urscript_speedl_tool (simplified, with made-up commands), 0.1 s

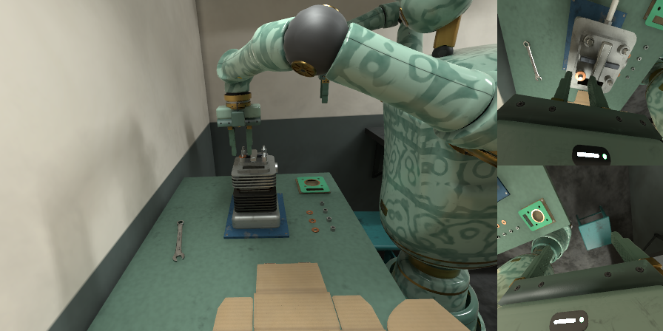R 288 161 1054, 0 100 0, 19 0 98, 110. L -32 232 673, 0 100 0, 100 0 -4, 31. Base. Camera 458, -2 38 92, 100 6 0

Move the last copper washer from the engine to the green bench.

right: speedl(in_tool([0.000, 0.000, 0.000, 0.00, 0.00, 0.00]), a=5)
right: rq_move(0)
left: speedl(in_tool([0.001, -0.001, 0.023, 0.00, 0.00, 0.00]), a=5)
left: rq_move(184)
set_base([0.000, 0.000, 0.00])
